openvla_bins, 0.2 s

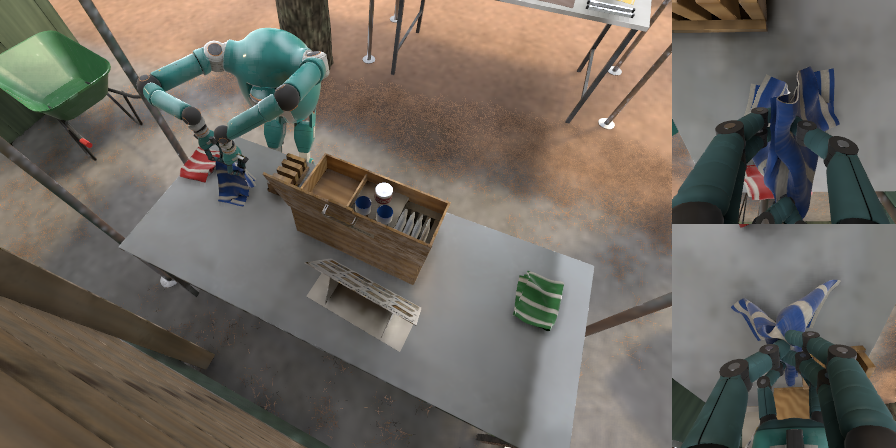R -516 -290 1568, 24 59 77, 50 -76 42, 0, tips 0 -2 145, 12 9 146, -12 2 146. L -442 -240 1588, 2 48 87, -49 77 -42, 1, tips 0 11 146, 12 -7 147, -12 -8 146. Base. Camera 1382, -3 -49 -87

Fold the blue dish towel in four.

131 114 118 128 125 126 0 128 128 128 128 128 128 128 128 128 132 113 120 127 127 125 0 128 128 128 128 128 128 128 128 128 128 128 128
